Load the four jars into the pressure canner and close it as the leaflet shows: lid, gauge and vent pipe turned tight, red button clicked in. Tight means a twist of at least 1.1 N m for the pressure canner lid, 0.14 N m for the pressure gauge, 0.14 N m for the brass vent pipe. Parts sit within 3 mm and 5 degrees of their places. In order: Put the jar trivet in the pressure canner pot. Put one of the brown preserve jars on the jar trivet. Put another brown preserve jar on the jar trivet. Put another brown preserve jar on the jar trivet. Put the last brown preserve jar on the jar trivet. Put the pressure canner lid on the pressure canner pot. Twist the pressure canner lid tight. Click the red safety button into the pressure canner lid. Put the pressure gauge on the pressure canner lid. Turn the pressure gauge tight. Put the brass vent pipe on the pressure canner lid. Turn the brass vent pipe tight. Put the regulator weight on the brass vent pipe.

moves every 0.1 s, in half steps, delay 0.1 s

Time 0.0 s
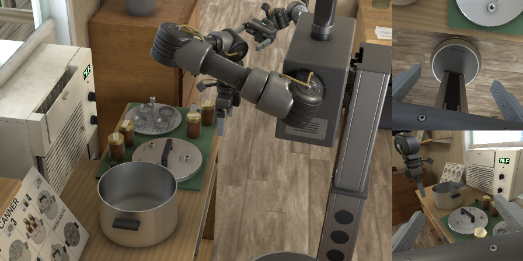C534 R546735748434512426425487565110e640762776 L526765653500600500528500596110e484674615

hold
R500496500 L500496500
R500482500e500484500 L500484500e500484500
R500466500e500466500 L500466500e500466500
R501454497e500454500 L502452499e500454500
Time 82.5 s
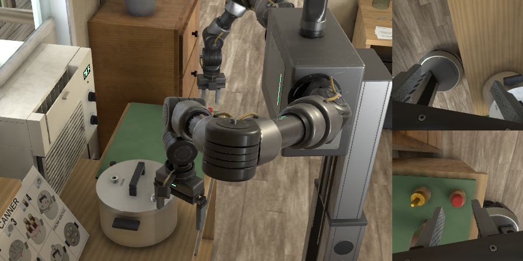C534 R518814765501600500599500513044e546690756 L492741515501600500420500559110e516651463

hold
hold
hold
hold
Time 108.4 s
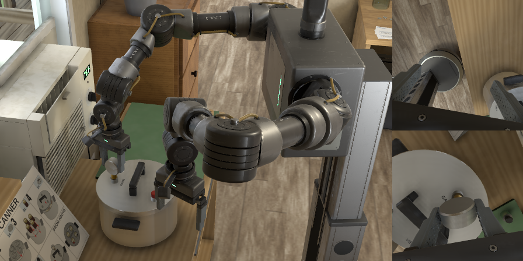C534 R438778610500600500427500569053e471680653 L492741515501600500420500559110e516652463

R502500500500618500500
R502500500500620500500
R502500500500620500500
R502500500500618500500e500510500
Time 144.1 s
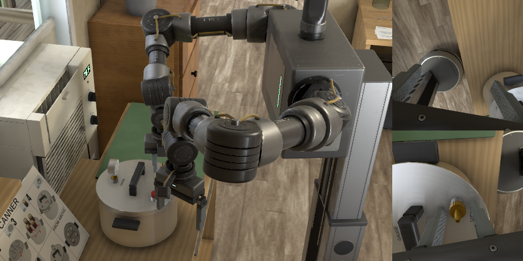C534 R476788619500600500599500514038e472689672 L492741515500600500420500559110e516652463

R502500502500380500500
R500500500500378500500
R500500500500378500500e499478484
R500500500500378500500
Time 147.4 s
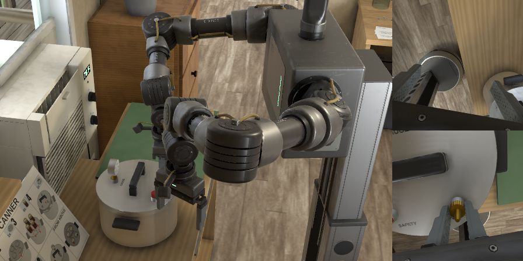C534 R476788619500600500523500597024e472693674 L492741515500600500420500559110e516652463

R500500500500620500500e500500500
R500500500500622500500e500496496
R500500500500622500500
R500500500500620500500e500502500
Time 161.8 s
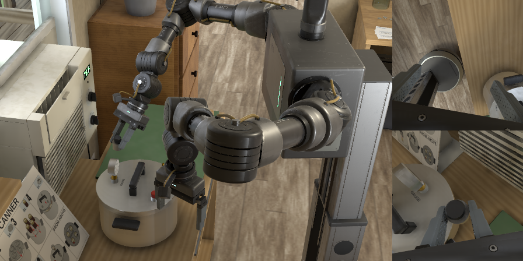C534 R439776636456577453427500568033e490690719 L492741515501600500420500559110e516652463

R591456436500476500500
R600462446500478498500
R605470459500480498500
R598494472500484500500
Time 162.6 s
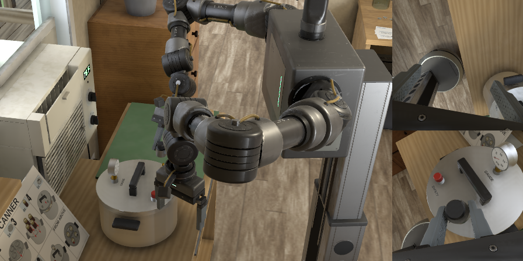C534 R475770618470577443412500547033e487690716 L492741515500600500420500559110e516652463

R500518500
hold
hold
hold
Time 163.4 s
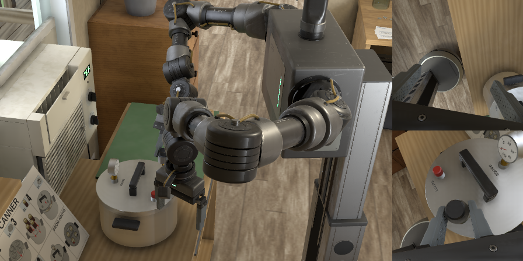C534 R476776618471577443411500546033e488697716 L492741515500600500420500559110e516652463

R500524500
R500522502
R500520502
R500512500
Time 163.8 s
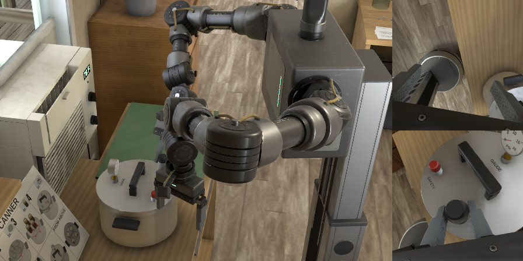C534 R476781618471577443411500546033e489700716 L492741515500600500420500559110e516652463

hold
hold
hold
R502500500500500500525
hold
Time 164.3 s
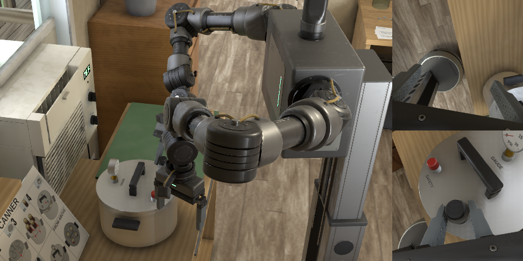C534 R475782618471577443411500546033e489701716 L492741515500600500420500559110e516652463

hold
hold
hold
hold
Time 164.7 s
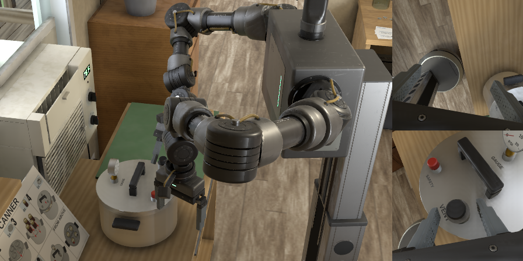C534 R476782617470577443411500546058e489702716 L492741515500600500420500559110e516652463

R502488504
R505464510
R505436512e495444512
R502410506e488420505
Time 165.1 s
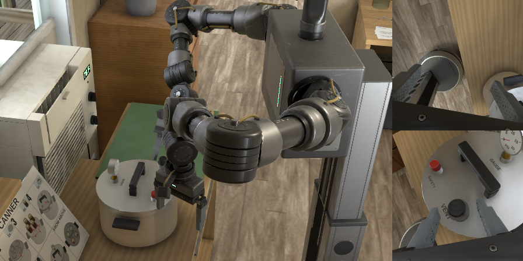C534 R476778619470577443411500546058e490699717 L492741515501600500420500559110e516652463

R500398498500500500532e486410499
R495396492e483400489
R495412490e487414485
R497434492e493434487
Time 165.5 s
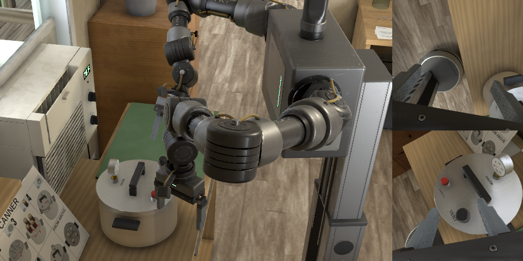C534 R476757618470576443411500546068e487681717 L492741515501600500420500559110e516652463

R498462496
R498482500
R500496500
hold
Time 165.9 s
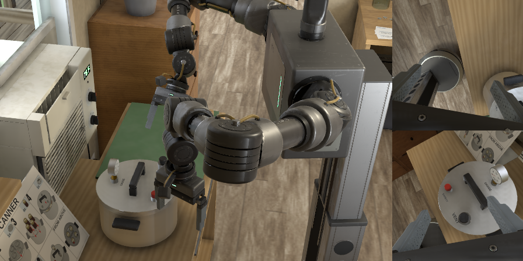C534 R476750618470576443411500546090e487672715 L492741515500600500420500559110e516652463

hold
hold
hold
hold
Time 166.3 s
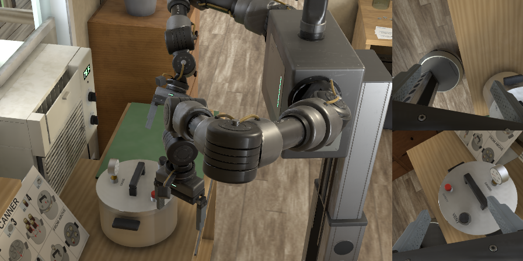C534 R476750617470576443411500546090e487672715 L492741515500600500420500559110e516652463

hold
hold
hold
hold
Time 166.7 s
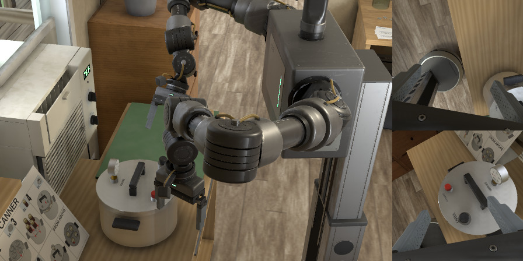C534 R476750618470576443411500546090e487672715 L492741515500600500420500559110e516652463

hold
hold
hold
hold
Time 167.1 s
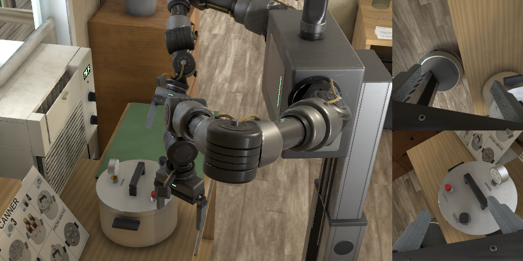C534 R476750618470576443411500546090e487672715 L492741515500600500420500559110e516652463

done
